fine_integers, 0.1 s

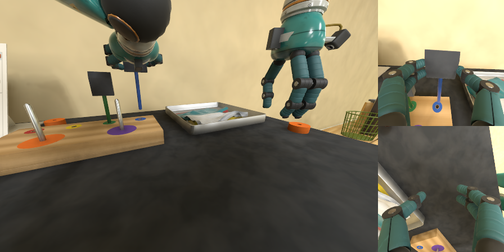R 457 -188 111, 1 1 -100, -100 0 -1, 61, tips 0 -39 146, 12 39 147, -12 39 147. L 580 150 205, 90 40 -14, 40 -91 -1, 57, tips 0 38 145, 12 -36 147, -12 -36 147. Base. Head 0 20. Camera 193 0 160, 94 0 -34, 0 -100 0
45680,-18782,11056,-22101,22150,-14,6063,0,-3903,14558,1151,3872,14693,-1151,3869,14664,58037,14977,20525,-21416,-4451,-18509,5654,0,3770,14522,1152,-3582,14653,-1151,-3606,14660,0,0,0,6,3502

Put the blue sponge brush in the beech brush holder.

45684,-18789,11055,-22097,22152,-19,6062,0,-3934,14561,1152,3912,14674,-1152,3890,14689,57988,15090,20005,-21422,-4457,-18499,4168,0,2061,14221,1152,-2196,14449,-1151,-2217,14458,-1,5,-4,7,3504
